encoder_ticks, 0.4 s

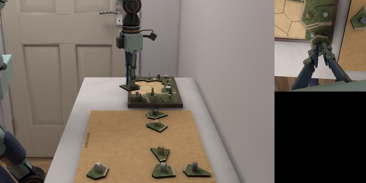R joints -9 35 -8 99 6 46 -12, 536 27 94, -1 -1 -100, 18 -98 1, 13. Torso joints 367. Base. Camera 331 -1270 553, 16 92 -36, 99 -17 1
1942,2452,1957,3179,2115,2571,1914,13,367,0,0,2048

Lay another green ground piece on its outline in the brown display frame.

1817,2543,1886,3047,2193,2623,2307,9,367,0,0,2048
